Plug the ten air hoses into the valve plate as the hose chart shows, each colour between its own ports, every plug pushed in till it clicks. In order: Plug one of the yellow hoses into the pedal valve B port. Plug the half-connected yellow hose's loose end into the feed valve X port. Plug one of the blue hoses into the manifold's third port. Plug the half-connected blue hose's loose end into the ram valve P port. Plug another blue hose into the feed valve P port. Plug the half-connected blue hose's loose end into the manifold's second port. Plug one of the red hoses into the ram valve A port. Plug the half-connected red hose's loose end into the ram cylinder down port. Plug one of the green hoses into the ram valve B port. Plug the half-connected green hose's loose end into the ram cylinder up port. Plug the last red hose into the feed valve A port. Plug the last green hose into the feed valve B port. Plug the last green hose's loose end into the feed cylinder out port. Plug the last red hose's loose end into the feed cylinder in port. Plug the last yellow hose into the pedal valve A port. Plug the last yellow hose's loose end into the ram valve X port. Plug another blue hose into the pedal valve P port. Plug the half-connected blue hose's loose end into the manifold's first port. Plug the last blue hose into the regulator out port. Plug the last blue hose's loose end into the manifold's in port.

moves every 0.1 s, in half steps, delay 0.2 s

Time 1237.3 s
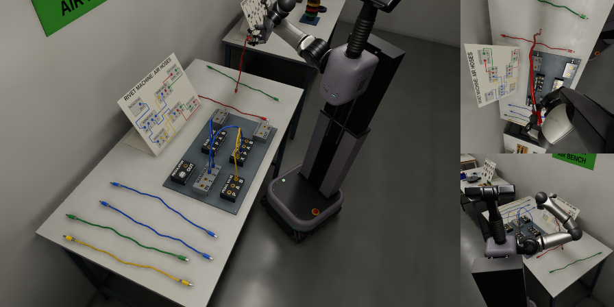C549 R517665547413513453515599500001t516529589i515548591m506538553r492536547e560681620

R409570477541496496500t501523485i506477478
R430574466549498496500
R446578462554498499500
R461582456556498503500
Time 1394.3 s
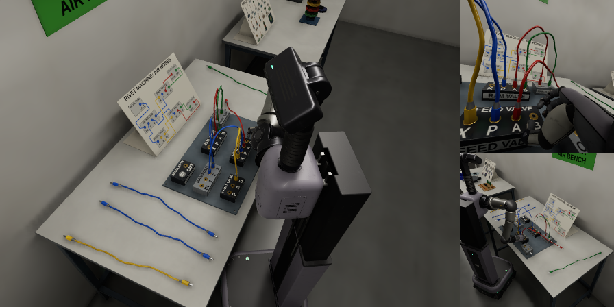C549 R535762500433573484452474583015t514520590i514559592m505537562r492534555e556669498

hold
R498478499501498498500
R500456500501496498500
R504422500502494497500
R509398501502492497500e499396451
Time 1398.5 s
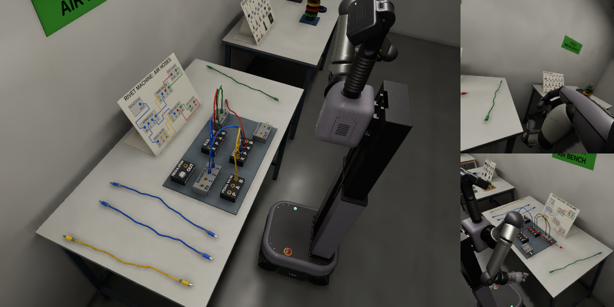C549 R652707584437578501471476593015t514520590i514559592m505536562r492534556e634634565

B473463476
B478469480
B483475484
B488482488
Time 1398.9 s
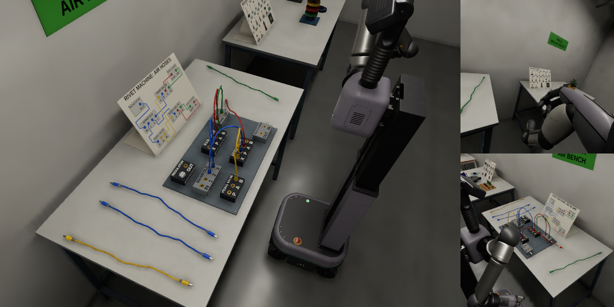C549 R677707594437578506478476595015t514520590i514559592m505536562r492534556e656634577

B492489492
hold
hold
hold
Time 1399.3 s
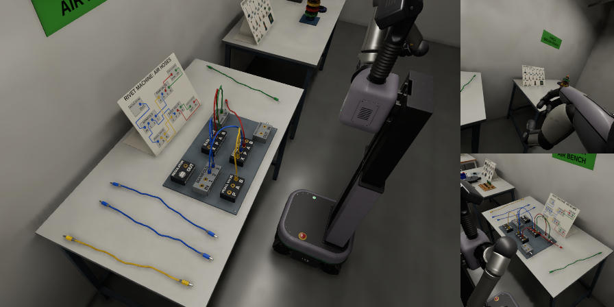C549 R687707598438578508481476595015t514520590i514559592m505536562r492534556e664634580

hold
hold
hold
hold
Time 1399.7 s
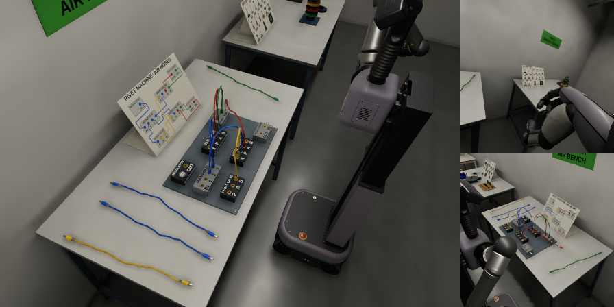C549 R686707598438578508481476595015t514520590i514559592m505536562r492534556e664635580

hold
R499514497495504509500
R502532497489508519500
R499560497482514531500
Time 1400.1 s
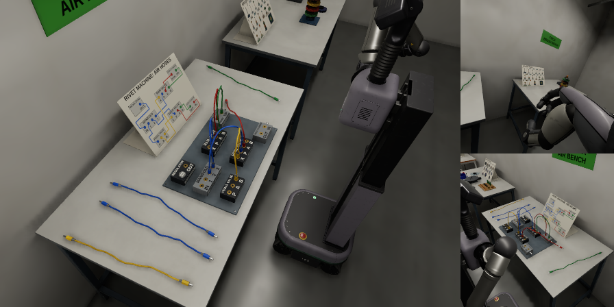C549 R687707598438578508481476595015t514520590i514559592m505536562r492534556e664635580

R492582498477516540500e569556536
R476598498473514542500e573568538
R458606496470512543500e577566526
R439606497469508542500
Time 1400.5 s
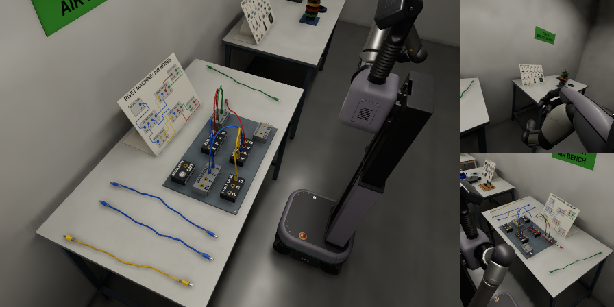C549 R686719597423564505493485599015t514520590i514559592m505536562r492534556e675642585

R426604496468504539500
R411598497467498536500
R399592499469494533500
R387584499471492530500e515570530
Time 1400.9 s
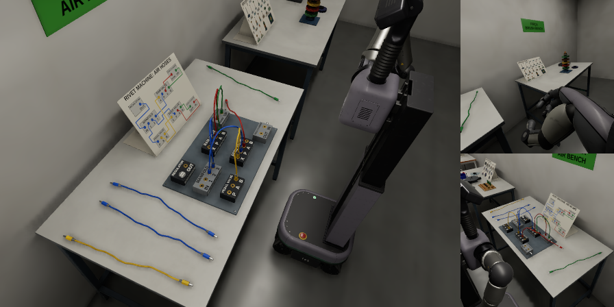C549 R676734597411546499498500600015t514520590i514559592m505536562r492534556e685654589

R378576499471490527500e507566527
R370566496473486523500e502560524
R366558496472482521500e500556521
R361550493477480516500e499552518
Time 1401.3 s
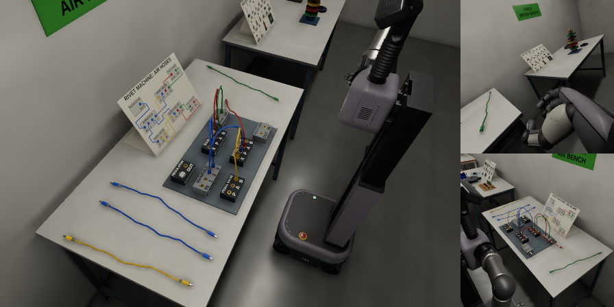C549 R655749596405526486491519598015t514520590i514559592m505536562r492534556e687665594

R358544494476478514500e497550517
R353534491480476511500e493548517
R351526490482474508500
R349520489485472503500
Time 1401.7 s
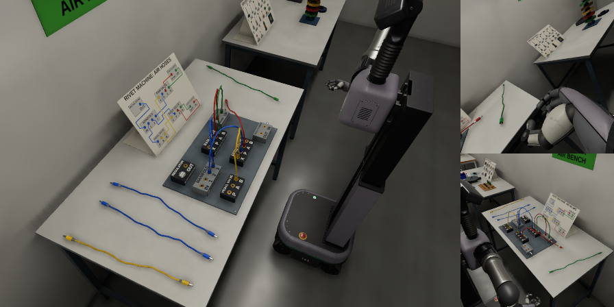C549 R631757595405514471476530592015t514520590i514559592m505536562r492534556e687674597

R348514488487472499500
R348508488489472496500
R349502486491470492500
R350498487494470487500
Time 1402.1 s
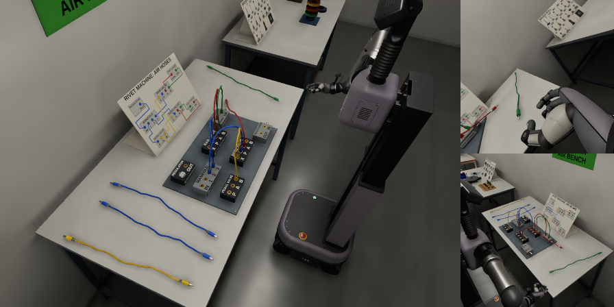C549 R610760593410509457463537585015t514520590i514559592m505536562r492534556e685683599

R353496486497470482500
R355494487501470475500
R363492492505472471500
R391492497507478472500
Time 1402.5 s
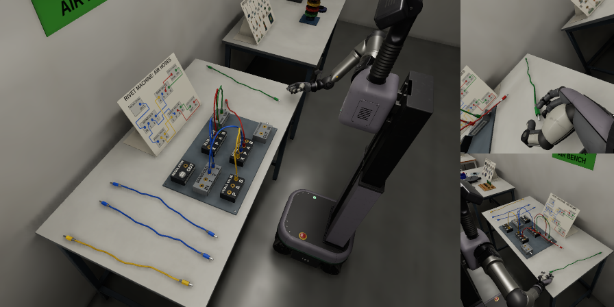C549 R585760591420513442452543576015t514520590i514559591m505536562r492534556e680692601

R423494497505484475500
R447496499505490480500
R456498500507492481500
R458498501508494482500
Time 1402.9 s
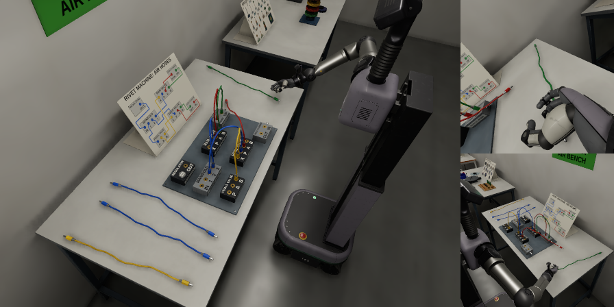C549 R567759589432527432449549571015t514520590i514559591m505536562r492534556e672699603

R450498506510494476500
R437498512515492462500
R431500520520492447500
R436500527523494437500
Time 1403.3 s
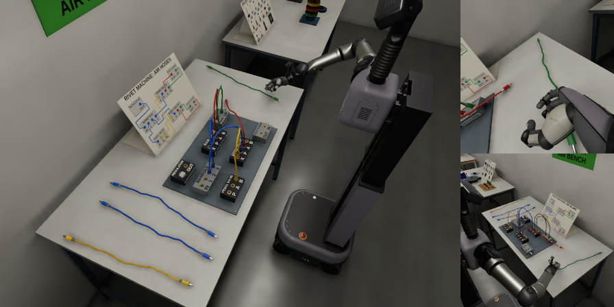C549 R560760590438537431452552571015t514520590i514559591m505536562r492534556e666702604

R452502535526502432500
R475502539528506428500
R496502539529512427500
R513502538527516426500
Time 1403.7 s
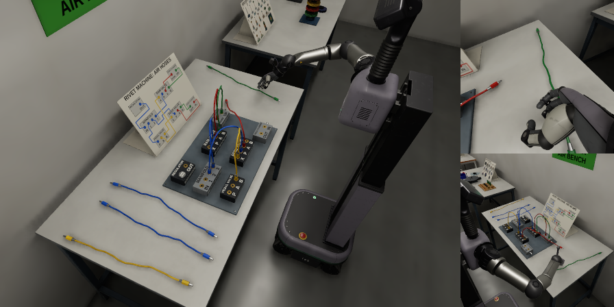C549 R551761595457564436469557577015t514520590i514559591m505536562r492534556e649705604

R526502531524518426500
R539502525523520428500
R548500516521522429500
R555498509521524429500
